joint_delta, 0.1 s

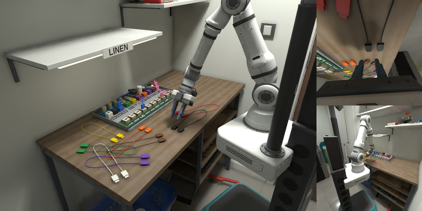R joints -24 21 137 -107 -36 35, 359 269 70, -10 57 -81, -98 -21 -3, 31. Torso joints 471. Base. Camera -374 918 651, 71 -53 -47, -61 -79 -4

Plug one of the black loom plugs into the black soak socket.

R498523492499504501500 B500500500
